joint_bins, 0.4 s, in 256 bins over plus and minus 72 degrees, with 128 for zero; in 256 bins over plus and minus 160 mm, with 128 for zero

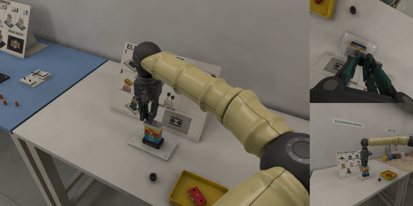R joints 107 26 80 97 105 86 -121, 736 19 148, 0 0 -100, -18 98 0, 19. Torso joints 581. Base. Camera 200 -351 744, 65 41 -64, 54 -84 1

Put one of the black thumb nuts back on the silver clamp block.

128 128 128 128 128 128 128 0 128 128 128 128
